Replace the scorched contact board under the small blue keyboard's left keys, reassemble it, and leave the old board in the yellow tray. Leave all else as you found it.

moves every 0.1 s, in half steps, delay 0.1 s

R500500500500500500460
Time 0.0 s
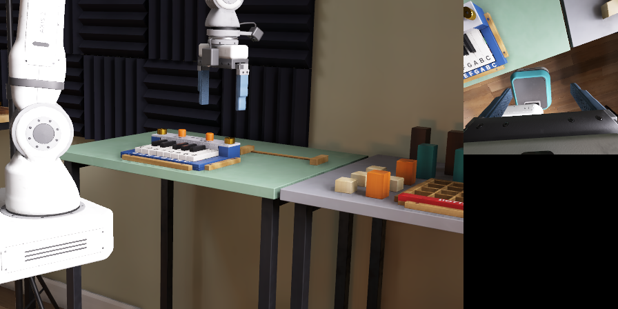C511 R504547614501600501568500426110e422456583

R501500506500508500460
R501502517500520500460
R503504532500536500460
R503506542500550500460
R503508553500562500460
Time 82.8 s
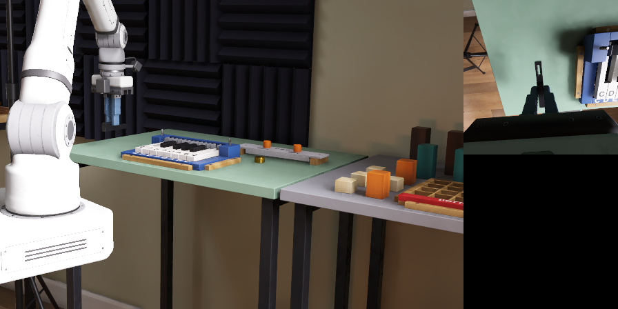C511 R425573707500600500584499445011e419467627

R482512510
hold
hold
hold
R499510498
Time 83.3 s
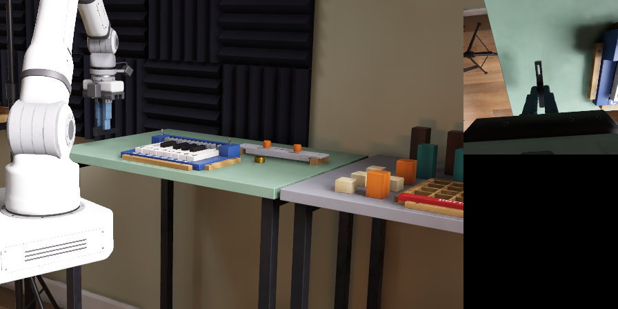C511 R420575710500600500584500445011e418469630

R501522497
R502530499
R500532500
R500528500
R500522500
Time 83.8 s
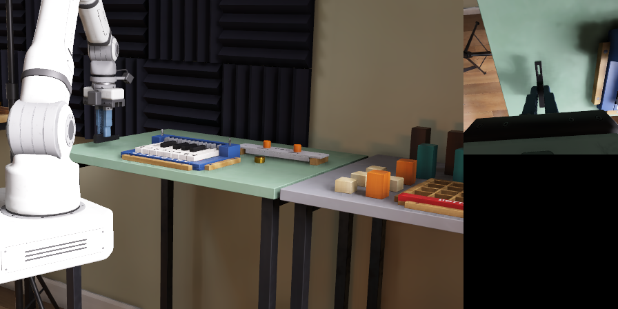C511 R420581710500600500584500445011e418470633

R500514500
R500506500500500500506
R500502500
hold
hold
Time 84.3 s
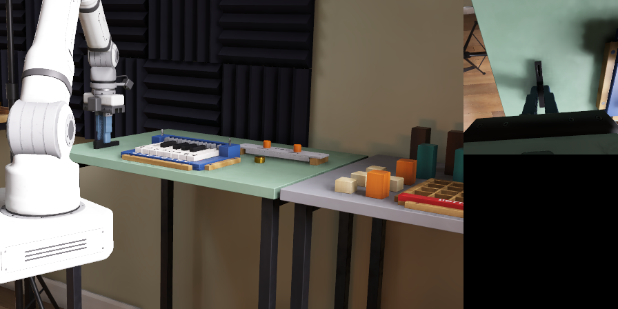C511 R420584710500600500584500445011e418471634

hold
hold
R500494500
R500486500
R500476500
R504470498
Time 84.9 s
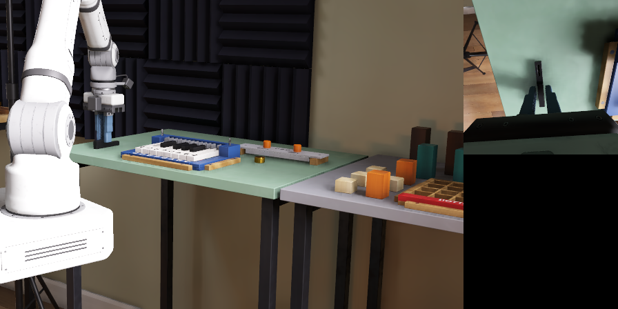C511 R420584710500600500584500445017e418471634

R521464489
R543462477
R566464465
R582472458
R590478455
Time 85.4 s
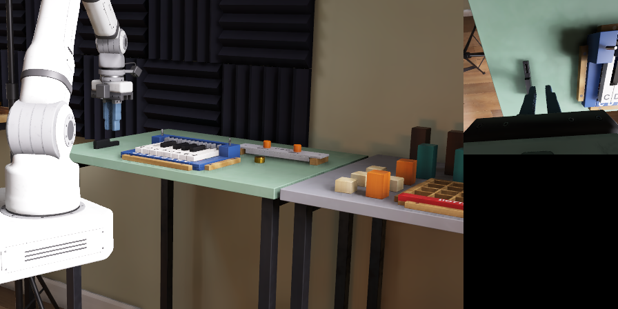C511 R429574705500600500584500445017e421467626

R590482455
R590486455
R591490454
R590494455
R582500458
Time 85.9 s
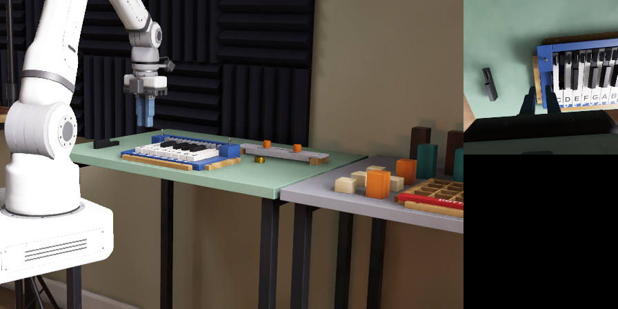C511 R453570693500600500584500445017e428463617

R566508465
R546512476
R523508488
R507502497
hold
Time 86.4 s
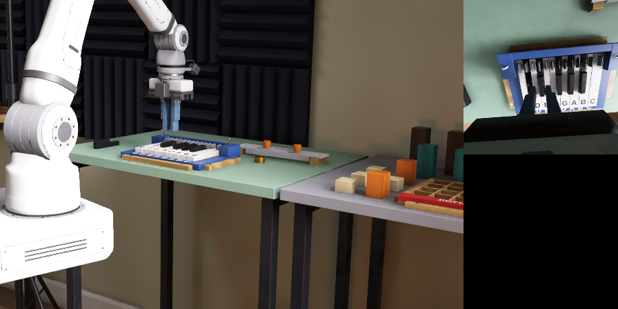C511 R468572685500600500584500445017e433463615

R500500500500500500500
hold
R500502500
R501510502
R499520503
R498528501
R499530498
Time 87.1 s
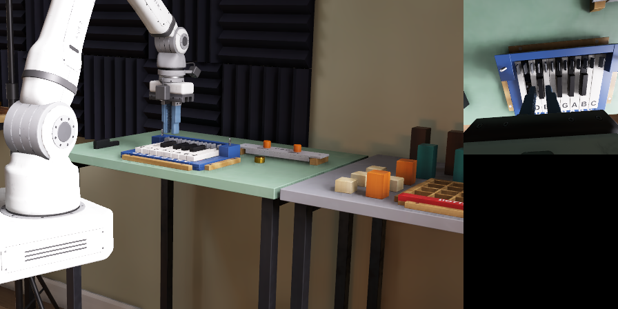C511 R469574686500600500584500445017e434464616

R500528500
R500522500
R500512500
R500504500
hold
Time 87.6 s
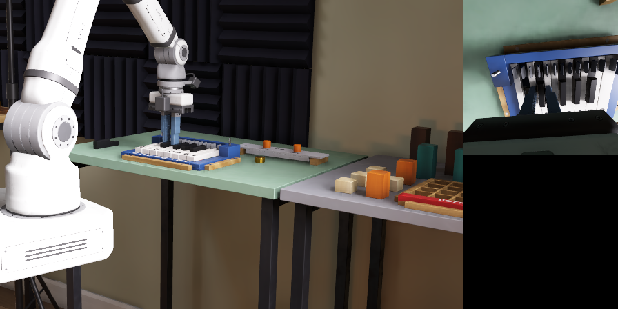C511 R468580685500600500584500445017e435465619

R500500500500500500491
hold
hold
R500500500
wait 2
R500490500
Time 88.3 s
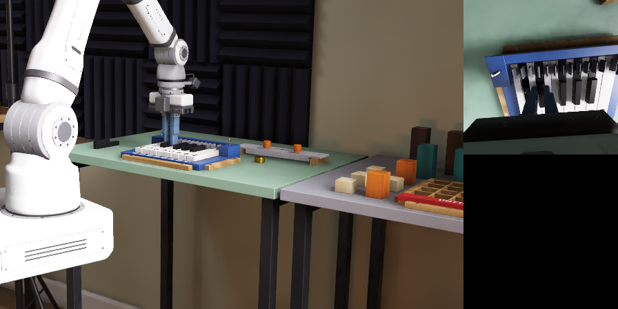C511 R468580686500600500584500445011e435465619

R500478500
R500462500
R499452503
R492452517
R483458536
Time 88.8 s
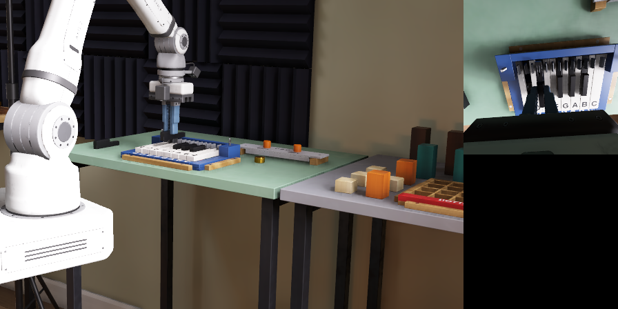C511 R468572686500600500584500445011e434464616

R471472558
R464486574
R461496582
R460504585
R459510583
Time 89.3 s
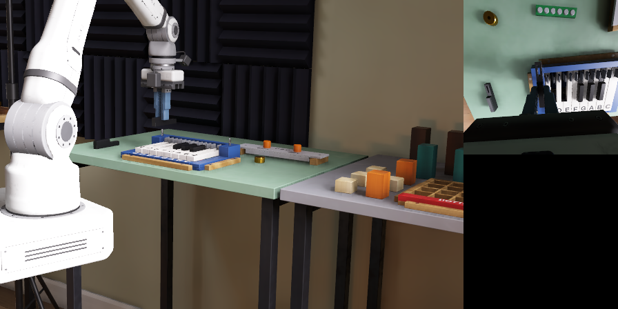C511 R460567704500600500584500445011e432467623

R461516582
R463522577
R467528571
R475530554
R485528535
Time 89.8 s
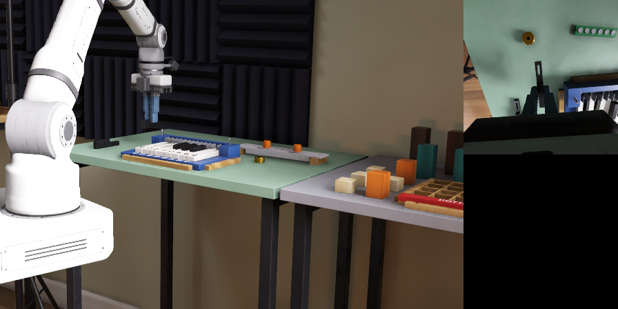C511 R451572723500600499584500445011e431476640

R492516517
hold
hold
hold
R500510500
R499520498
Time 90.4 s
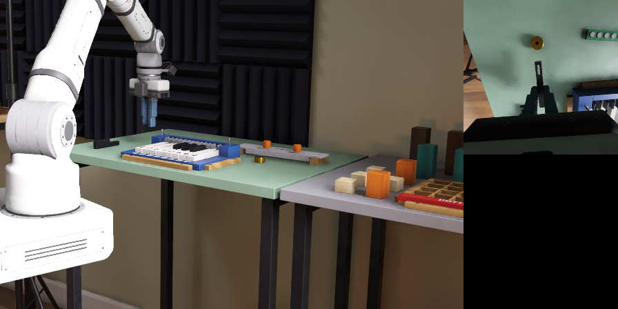C511 R448575728500600500584500445011e430480644

R499530498
R500532500
R500528500
R500522500
R500514500
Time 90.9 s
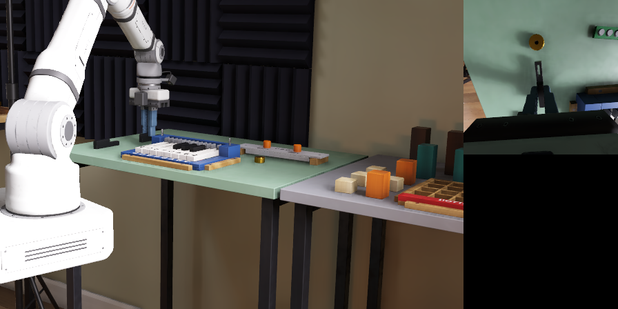C511 R448583728500600500584500445011e431482646

R500506500500500500506
hold
R500502500
hold
hold
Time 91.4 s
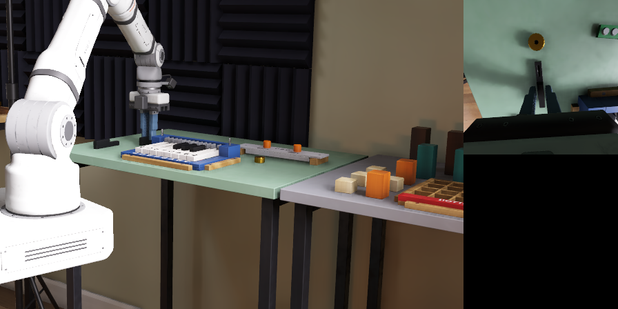C511 R448585728500600500584500445017e431482647

hold
R500492500
R500486500
R499476498
R501470497
R509460485
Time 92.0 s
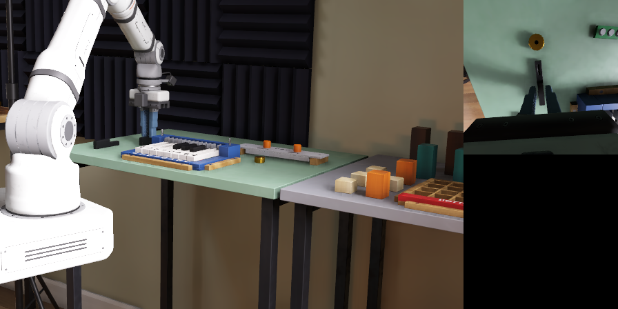C511 R448582728500600500584500445017e431482646

R519456468
R530456448
R539464433
R545470426
R546476424
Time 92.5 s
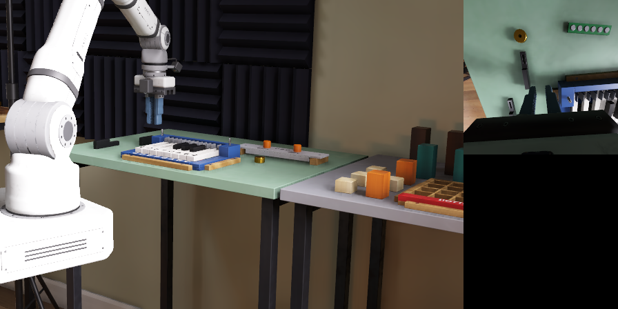C511 R453572719500600500584500445017e432474636

R546484424
R547488421
R547492421
R547496421
R544506425
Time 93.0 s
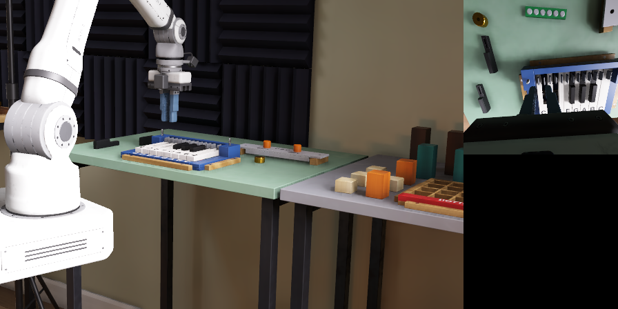C511 R467567697500600500584500445017e434466621

R542514430
R532520447
R522520465
R510514483
R504504494
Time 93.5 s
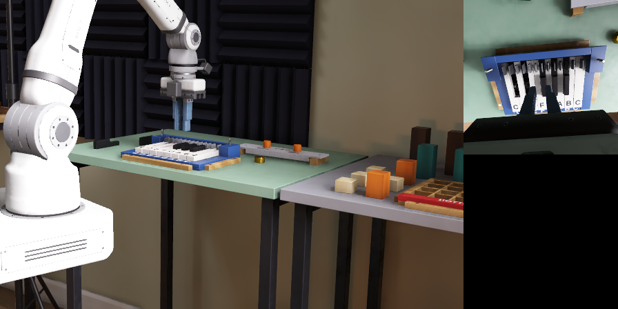C511 R477571680500600500584500445017e436463613

hold
hold
R498510501
R498520501
R500528500
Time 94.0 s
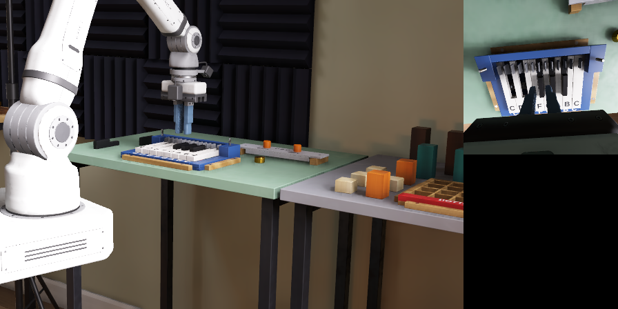C511 R477573680500600500584500445017e436463613

R500532500
R500528500
R500520500
R500512500
hold
